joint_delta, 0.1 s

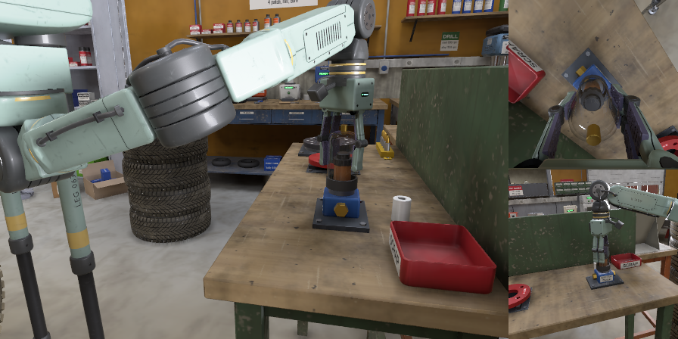R joints 9 105 -75 82 -77 106 -163, 680 310 998, 0 0 -100, -87 49 0, 56. Torso joints 615. Camera 826 -339 1157, -44 86 -27, 89 45 -2

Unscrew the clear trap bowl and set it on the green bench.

R500504501497503502515494
